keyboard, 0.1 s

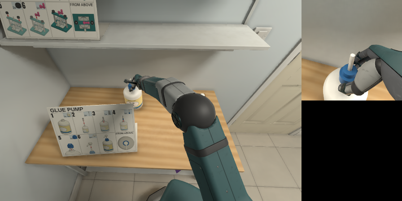R -121 592 614, -51 84 16, 17 -8 98, 49, tips 16 14 125, 22 78 126, 4 78 125. Base. Head 34 50. Camera 779, 0 77 64, 100 0 0

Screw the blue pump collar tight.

> a1 i1 q7 l7 z4 thumb -1 1 0 index -1 0 0
